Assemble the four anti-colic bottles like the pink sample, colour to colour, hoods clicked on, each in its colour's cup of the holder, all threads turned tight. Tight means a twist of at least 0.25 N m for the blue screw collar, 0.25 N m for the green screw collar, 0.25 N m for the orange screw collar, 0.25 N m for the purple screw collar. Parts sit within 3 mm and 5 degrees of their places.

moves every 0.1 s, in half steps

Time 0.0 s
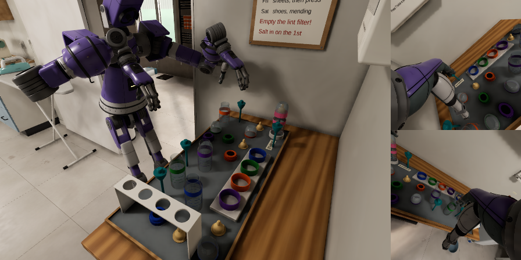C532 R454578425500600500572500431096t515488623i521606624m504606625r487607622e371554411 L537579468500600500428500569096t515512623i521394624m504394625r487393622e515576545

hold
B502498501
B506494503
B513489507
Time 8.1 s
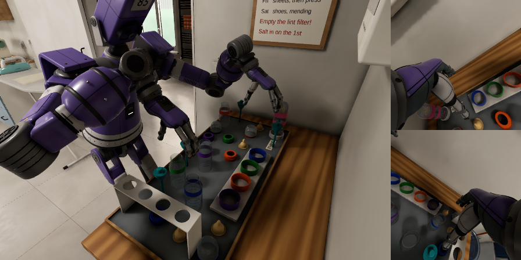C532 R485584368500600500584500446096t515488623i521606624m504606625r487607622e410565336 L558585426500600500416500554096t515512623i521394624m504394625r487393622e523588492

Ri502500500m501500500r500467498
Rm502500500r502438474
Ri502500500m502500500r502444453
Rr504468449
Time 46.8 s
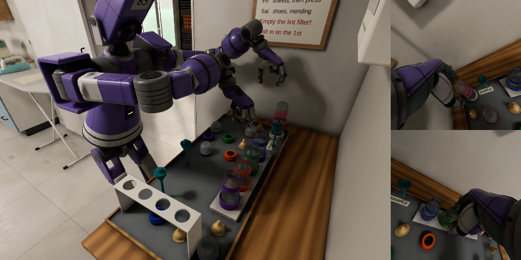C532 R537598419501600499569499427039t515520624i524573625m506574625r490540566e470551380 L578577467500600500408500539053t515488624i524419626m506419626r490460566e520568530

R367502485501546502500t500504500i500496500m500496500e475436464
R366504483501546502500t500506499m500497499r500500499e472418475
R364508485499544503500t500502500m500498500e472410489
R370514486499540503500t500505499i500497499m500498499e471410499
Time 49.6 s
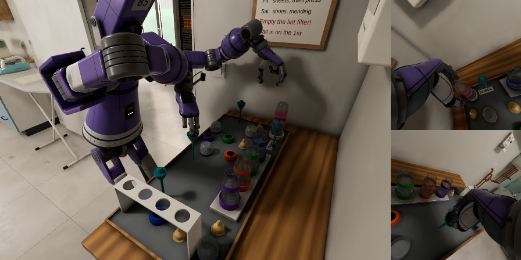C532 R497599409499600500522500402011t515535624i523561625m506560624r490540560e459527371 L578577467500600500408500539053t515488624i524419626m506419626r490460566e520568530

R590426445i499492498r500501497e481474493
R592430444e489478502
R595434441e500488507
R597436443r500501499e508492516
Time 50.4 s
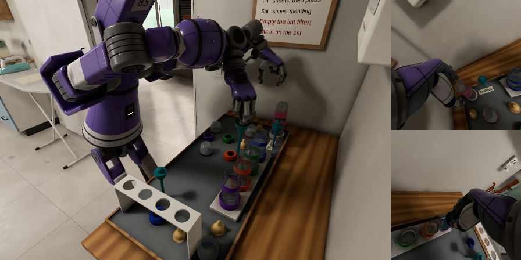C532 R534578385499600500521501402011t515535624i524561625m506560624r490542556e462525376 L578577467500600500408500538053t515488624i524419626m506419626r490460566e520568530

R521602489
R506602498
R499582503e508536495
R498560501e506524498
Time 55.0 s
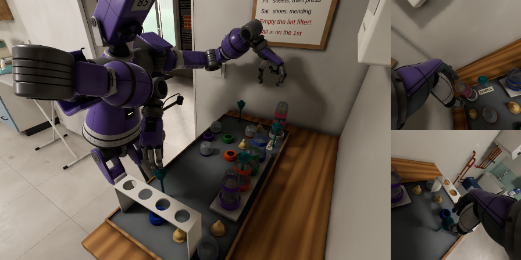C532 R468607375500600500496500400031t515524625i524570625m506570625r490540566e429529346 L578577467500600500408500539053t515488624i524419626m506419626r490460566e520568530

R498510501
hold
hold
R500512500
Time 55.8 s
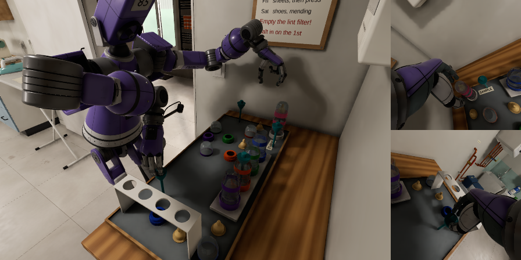C532 R468613375500600500496500400024t515528624i524568625m506567625r490540566e432533345 L578577467500600500408500539053t515488624i524419626m506419626r490460566e520568530

Rt500508501i500491501m500491501r500499500
Rt499504501i500493501m500494501r500500501
Rt500505498i500498499m500498499r500501499
Rt501512496i499496498m500496497r500500497
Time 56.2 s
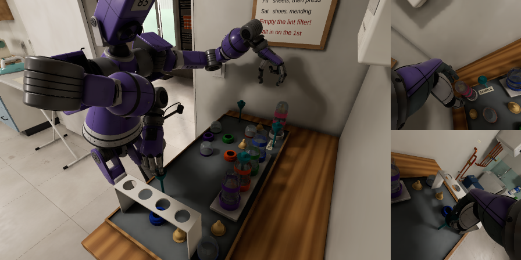C532 R468614375500600500496500400014t515533625i524561626m506561626r490540566e432533345 L578577467500600500408500539053t515488624i524419626m506419626r490460566e520568530

R500498500t502517493i499494497m499493496r500500497
R502482499t501515495r500500497
R509460499i499493498r500500497
R530440495t501513496m500492497r500500497
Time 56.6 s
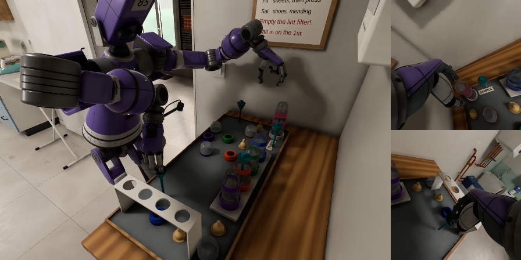C532 R469610375500600500495500400011t515536623i524561625m506562625r490540562e431531346 L578577467500600500408500539053t515488624i524419626m506419626r490460566e520568530

R556428491r500500497e499460517
R580422487r500501497e510458522
R596422484e523464528
R601430483e535474532
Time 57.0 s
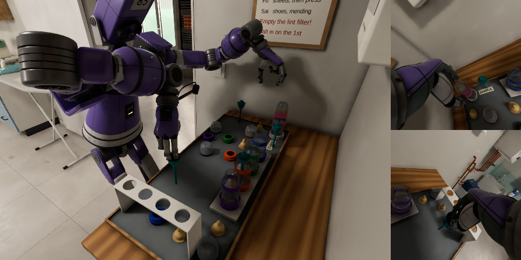C532 R484595372500600501495501400011t515535624i524561625m506561625r490541558e433524350 L578577467500600500408500538053t515488624i524419626m506419626r490460566e520568530

R607428482r500501498e541474538
R610432482
R610442482
R614446482r500501499
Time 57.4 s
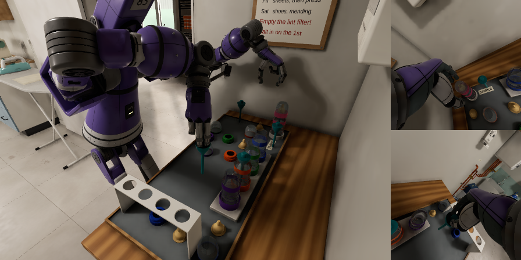C532 R506581368499600501495501400011t515535624i524561625m506561625r490542556e442520358 L578577467500600500408500538053t515488624i524419626m506419626r490460566e520568530

R611464481
R583518485
R551572491e542542518
R523604495e526548500
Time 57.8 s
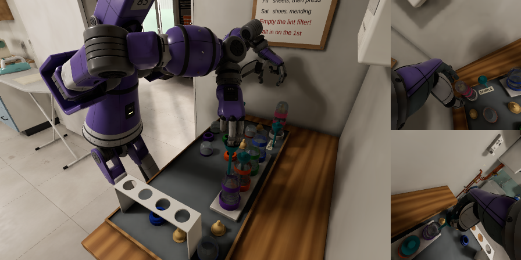C532 R524582366499600501495501400011t515535624i524561625m506561625r490543556e454525366 L578577467500600500408500539053t515488624i524419626m506419626r490460566e520568530

R508604497e517546494
R500582500e510536494
R498558501
R498532501
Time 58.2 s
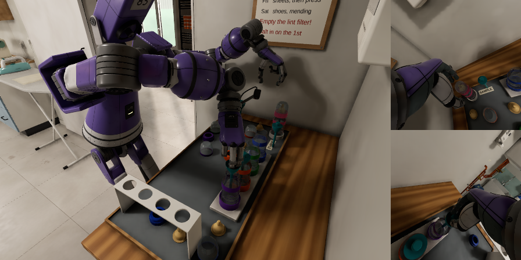C532 R525600365500600500496500400011t515535624i524561625m506561625r490543556e457533365 L578576467500600500408500539053t515488624i524419626m506419626r490460566e520567530

hold
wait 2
R500500500
hold
R501500502496498500500
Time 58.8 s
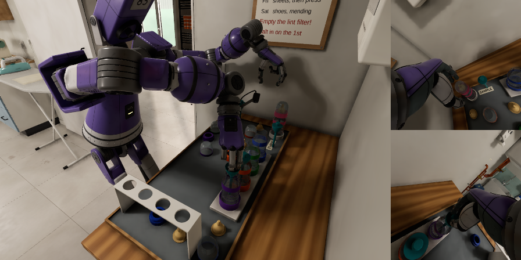C532 R525601365500600500496500400011t515535624i524561625m506561625r490543556e457534365 L578577467500600500408500539053t515488624i524419626m506419626r490460566e520568530

R501500502493498500500
R501504502
R501510502
R500516500
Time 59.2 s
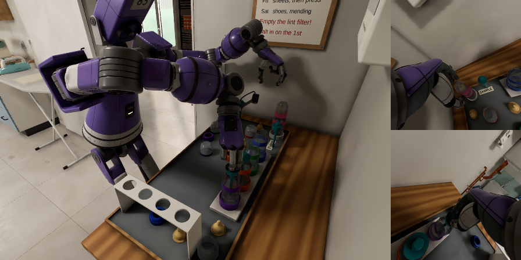C532 R525602366500600497496497400011t515535624i524561625m506561625r490543556e458534366 L578577467500600500408500539053t515488624i524419626m506419626r490460566e520568530

R500516500
R500518500
R500520500
R500522500
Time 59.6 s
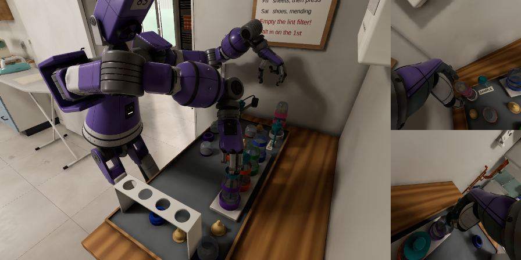C532 R525605366500600497496497400011t515535624i524561625m506561624r490543556e459536366 L578577467500600500408500539053t515488624i524419626m506419626r490460566e520568530

R498530501
R499532498
R499530498
R499528498
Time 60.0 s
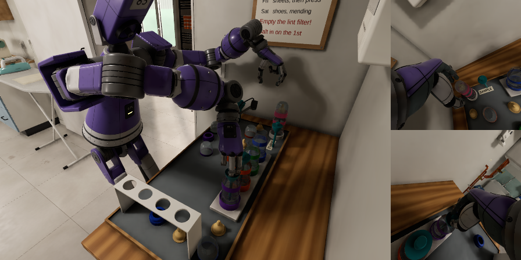C532 R525607366501600497496497400011t515535623i524561625m506561624r490543556e459537366 L577577468500600500408500539053t515488624i524419626m506419626r490460566e520568530

hold
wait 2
R499528498
hold
Rt501510497i499495499m500495499 L504502495t500497500i500503500m500503500
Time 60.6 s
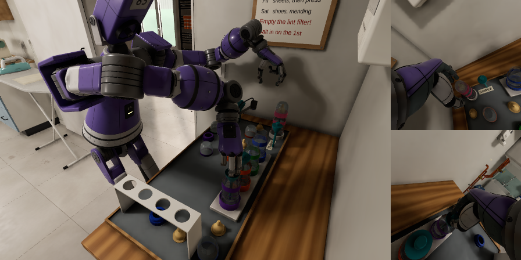C532 R525607366501600497496497400011t515536623i524561625m506561624r490543556e459538365 L577577468500600500408500539053t515488624i524419626m506419626r490460566e520568530

R501520497t500503499i500498499m500498499 L507512486t500491500i500509500m500509500
R501512497t500499500i500501500m500501500 L511528472t500498500i500501500m500501500
R501506497t500498500i500501500 L515548457500502500500t500492499i499503499m500503499r500500499
R499500498t500498500i500502500m500502500 L520562447500504500500t500498500i500504500m500504500r500500501
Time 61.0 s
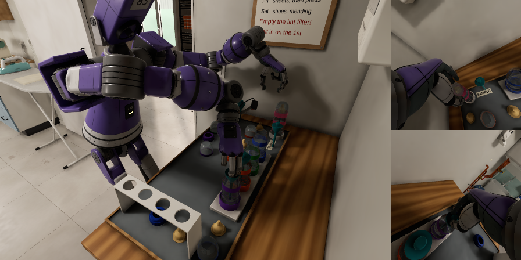C532 R525607366500600497496497400014t515534623i524562625m506563625r490543556e459538365 L579584461500600500408500539042t515481624i524424625m506423625r490460565e521570527

Rt500497500i500503500m500502500 L523576436t500496500i500505500
R500496500t500494500i500505500m500505500r500499502 L524584430500504500500t500497500i500504500m500505500r500500501
R500480500t500492501r500499505e502484506 L520584435t500499500i500501500m500501500
R498460497r500499505e492470503 L517578444499504498500t500492499i499504499m500504499r500500498
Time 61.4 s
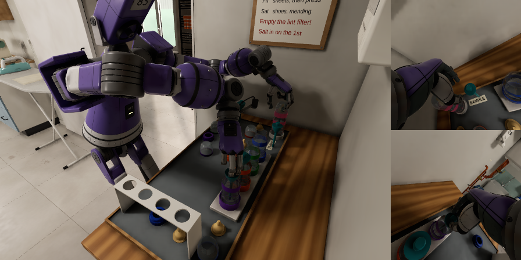C532 R525605365500600497496497400025t515527624i524567625m506567625r490542559e459536366 L584600448499600500409499542034t515478624i524429625m506429625r490460566e523578517

R480446480500490500500t500497501r500499506 L511562462t500499500i500502500m500501500r500500499
R461440458501476502500r500499505 L506544480t500497500i500502500m500502500
R441446433501462502500i500501500r500499504 L501526490t501492499i500504500m500505499r500500498
R427458419503452501500r500499503 Lt500501500i500499500m500499500r500500501
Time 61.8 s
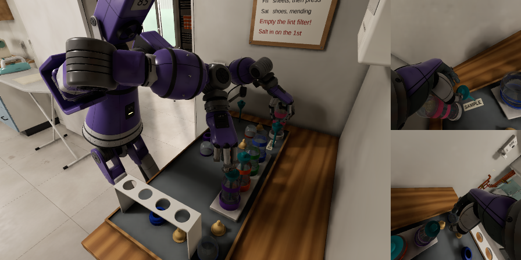C532 R516593356500600497516497401027t515526624i524568625m506568625r490540565e447528357 L585609444500600500409500542024t516472624i524433625m506433625r490460564e523582514

R420468411503446501500e356486416 Li500499500
R421474413503444501500r500500501e354500434 Lm500497501
R422478415501444502500e351512445
R420482411502444503500
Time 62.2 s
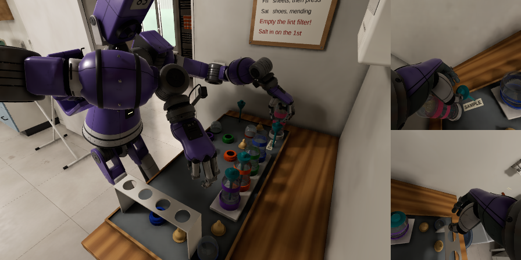C532 R499588338500600499554499416028t515526624i524568625m506568625r490540566e417528342 L585609444500600500409500542030t515476624i524431625m506430626r490460566e522582514

R425482415501452502500
R434484426501462502500
R446488442501474502500
R461492458501484502500
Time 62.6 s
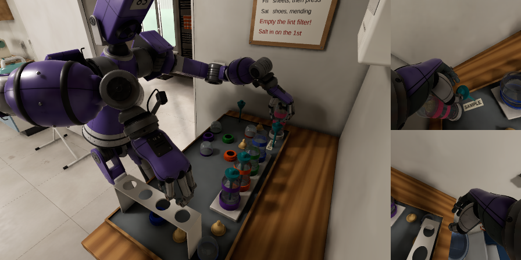C532 R487584324500600500573500431028t515526624i524568625m506568625r490540566e394535338 L585608444500600500409500542030t515476624i524431625m506430626r490460566e522582514

R482496479
hold
R500500500500500500500
hold
L500502500
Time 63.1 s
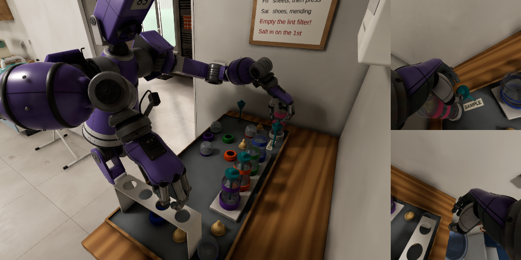C532 R485584322500600500574500433028t515526624i524568625m506568625r490540566e391537338 L585609444500600500409500542030t515476624i524431625m506430626r490460566e522582514

L500512500
L501524502t500498500i500502500m500503499
L501528502i500501500m500502499
L501524502t501493499i500503500m500504499r500500498
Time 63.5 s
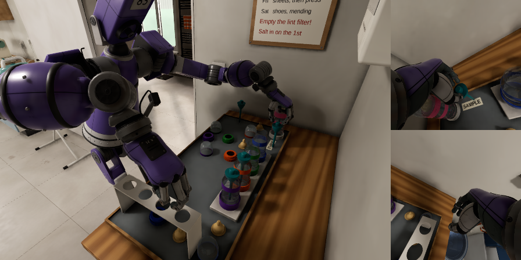C532 R485584322500600500574500433028t515526624i524568625m506568625r490540566e391537338 L586613444500600500409500542027t515474624i524432625m506432625r490460566e522583514

L500514500t500497500i500503500m500504500r500500499
Lt500492500i500509500m500509500r500500501
Lt499500500i500501500m500500501r500500501
Lt500493499i499504499m500502499r500500499
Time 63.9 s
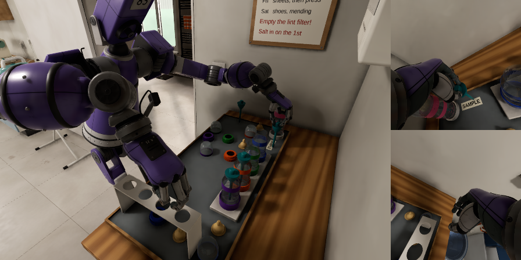C532 R485584322500600500574500433028t515526624i524568625m506568625r490540566e391537338 L585614444500600500409500542017t515469624i524437625m506437625r490460566e521584514

Lt500499500i500503500m500503500r500500499
Lt500498501r500500501
Lt500504501i500498501r500500501
Lt500497499i500500499m500500499
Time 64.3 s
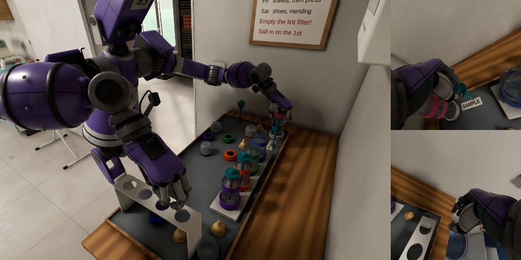C532 R485584322500600500574500433028t515526624i524568625m506568625r490540566e391537338 L585614444500600500409500542015t515470625i524438626m506440625r490460566e521584514

Lt501489496i499504498m500502498r500500497
L500498500m500503498
L501478497t501493498r500500497
L499456491t501493498i499505499m500505498r500500497
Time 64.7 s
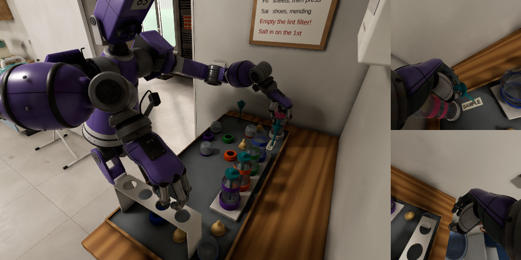C532 R485584322500600500574500433028t515526624i524568625m506568625r490540566e391537338 L586611444500600500409500542012t515466623i523439625m506440624r490460563e522583514

L497434469t501492498r500500497
L491424442501498502500i499506498r500500497
L483424411t500491497m500505498r500500497
L474428393500498500500t500490497e523462407
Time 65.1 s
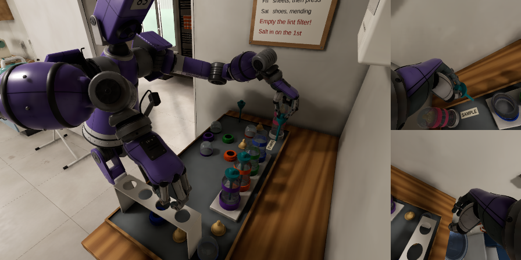C532 R485584322500600500574500433028t515526624i524568625m506568625r490540566e391537338 L583597430499600500409499542011t515467623i523440625m506441624r490460559e526578503

Re501496502 L461430394500496500500t501489497r500499497
L444428401
L426426417499498498500t501488497i499506498m499506498
L411432431499498498500t501486496i499507498r500499499
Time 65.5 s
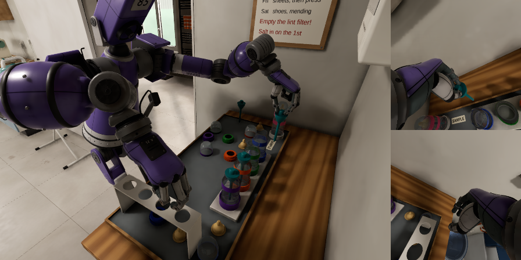C532 R485584322500600500574500433028t515526624i524568625m506568625r490540566e391536338 L570582411500600500408500540011t515467624i523440625m506441624r490459557e528570485

L395436446500498500500
L394456461i499508498m500507497r500499499e496474464
L415512474500498500500r500499499e499496491
L446574487e498532511
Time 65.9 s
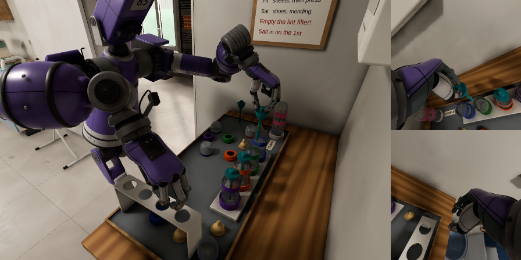C532 R485584322500600500574500433028t515526624i524568625m506568625r490540566e391536338 L551578403501600500408501538011t515466624i524440625m506441625r490457556e527566478

L476612496
L492608498
L499588498
L500564500
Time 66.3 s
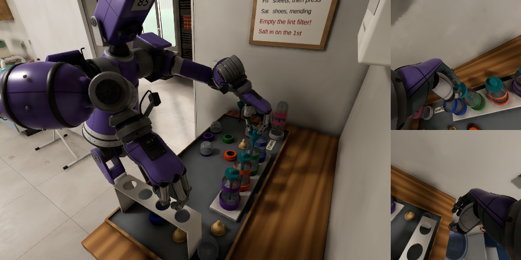C532 R485584322500600500574500433028t515526624i524568625m506568625r490540566e391536338 L549598403500600500408500538011t515466624i524440625m506441625r490457555e525578482

L501534502
hold
hold
L499500498
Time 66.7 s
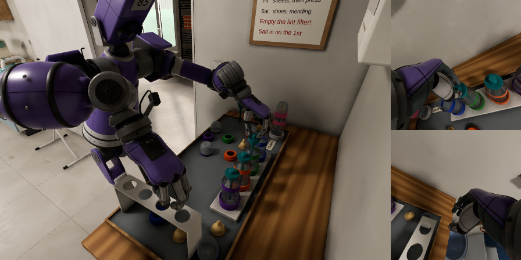C532 R485584322500600500574500433028t515526624i524568625m506568625r490540566e391536338 L549601403500600500408500538011t515466624i524440625m506441625r490457555e525581483

hold
hold
L501500502496500500500
L499500503492500498500
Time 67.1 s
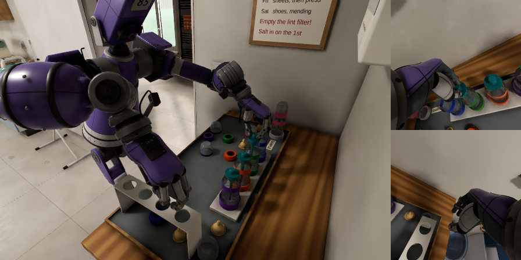C532 R485584322500600500574500433028t515526624i524568625m506568625r490540566e391536338 L549601403500600498408501538011t515466624i524440625m506441625r490457555e525581483

L499504503
L500510500
L500514500
L500516500
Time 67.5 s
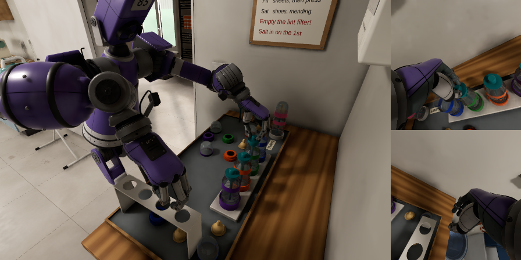C532 R485584322500600500574500433028t515526624i524568625m506568625r490540566e391536338 L549603403501600496408502538011t515466624i524440625m506441625r490457555e524583485

L500518500
L500520500
L500522500
L500532500
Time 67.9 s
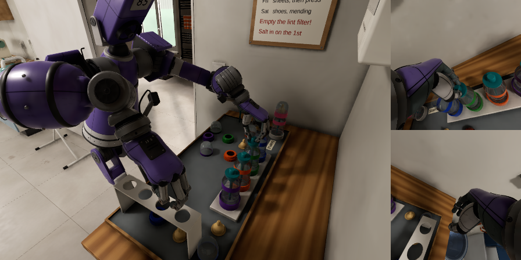C532 R485584322500600500574500433028t515526624i524568625m506568625r490540566e391536338 L549605403501600495408503538010t515466624i523441625m506441624r490457555e524584486

R503502498 L502536499
L503536501
L501528502
L501528502t502485495m500506498
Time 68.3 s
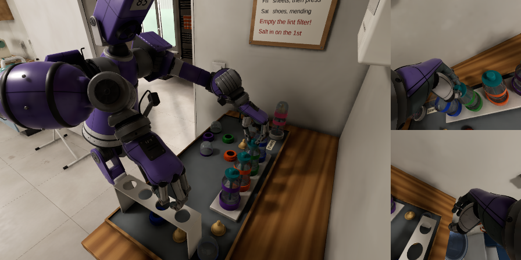C532 R485584322500600500574500433028t515526624i524568625m506568625r490540566e391536338 L549607403502600495408503538010t515466624i524441625m506441624r490457555e524585486

hold
hold
L500518500t501489496i499505498m500505498
L500512500t500496499i500502499m500502499e502496503
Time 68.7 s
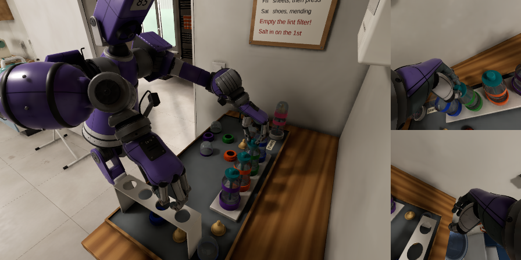C532 R485584322500600500574500433028t515526624i524568625m506568625r490540566e391536338 L549607403501600495408503538010t515467623i524440625m506441624r490457555e524585486

L500504500t500501500i500499500m500499500
L500500500t500501500
L500498500t500502500i500498500m500498500
L500496500t500502500i500498500m500497500
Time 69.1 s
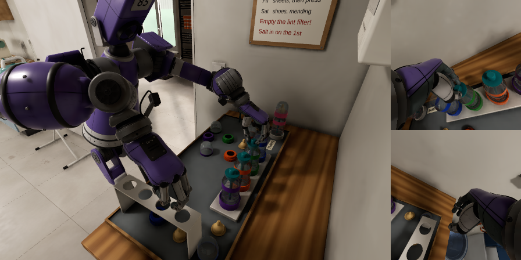C532 R485584322500600500574500433028t515526624i524568625m506568625r490540566e391536338 L549607403501600496407502538015t515469623i524438625m506439624r490457555e524584486

L500478500t500505500i500494500m500493500r500501502
L500460504t500503500i500496500m500496500r500501504
L503446531t500505501i500494501m500494501r500501505
L506446565t500504501m500496501r500501505
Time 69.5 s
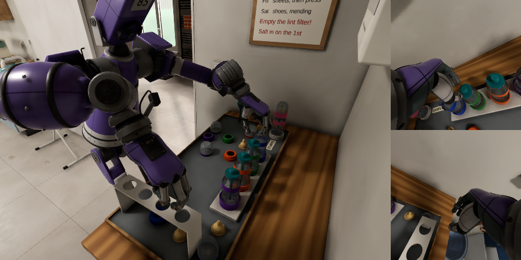C532 R485584321500600500574500433028t515526624i524568625m506568625r490540566e391536338 L550599407501600496408503538025t515474624i524433625m506433625r490458560e525581487

L510458598500498500500r500501505
L512478618501496502500r500501505
L511494628m500499500e488490619
L510502631504498502500e479486627
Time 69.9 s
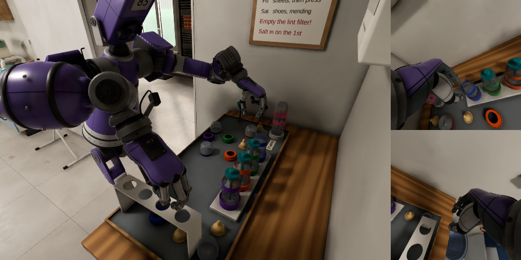C532 R485584322500600500574500433028t515526624i524568625m506568625r490540566e391536338 L552594431501600496407502536030t515476624i524431626m506430625r490459565e525579507

L512506630503496501500i500499500r500500501e469482629
L512510630503496501500e457476630
L511508628503496501500e444460628
L512508630504496502500
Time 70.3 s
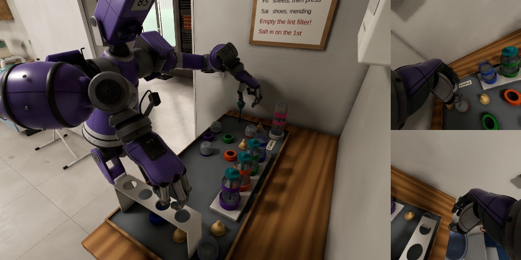C532 R485584322500600500574500433028t515526624i524568625m506568625r490540566e391536338 L554596458501600498406502534031t515476625i524430626m506430625r490459566e516574534

L512508630
L511510628501496502500
L512512630501496502500
L511518626503496501500e405376563
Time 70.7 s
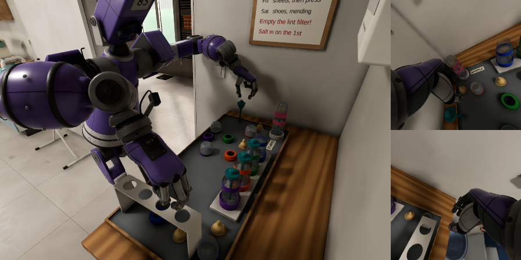C532 R485584322500600500574500433028t515526624i524568625m506568625r490540566e391536338 L556598485500600499405500532031t515476625i524430626m506430625r490459566e498553557

L511528614e419400537
L510538598e437436524
L507546567e466466510
L503544531500498500500
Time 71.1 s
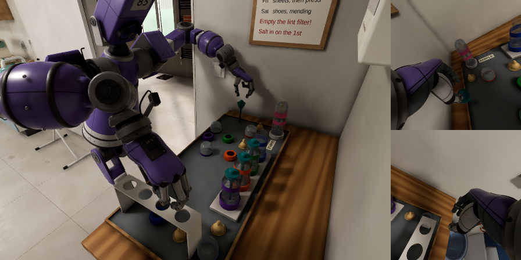C532 R485584322500600500574500433028t515526624i524568625m506568625r490540566e391536338 L558605501500600500405500531031t515476625i524430626m506430625r490459566e485538563

L499528510
L501508502
hold
hold
L498514501
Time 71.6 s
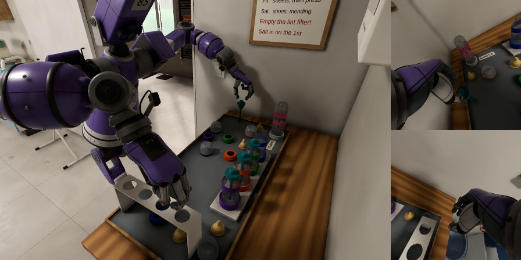C532 R485584322500600500574500433028t515526624i524568625m506568625r490540566e391536338 L558609503500600500405500530031t515476625i524430626m506430625r490459566e485538563

L497524502t500497500i500504500m500502500
L497528502t500496499i500503499m500501500
L498522501t501491498i499505499m500503499r500500498
L498514501t500496500i500505500m500504500r500501500
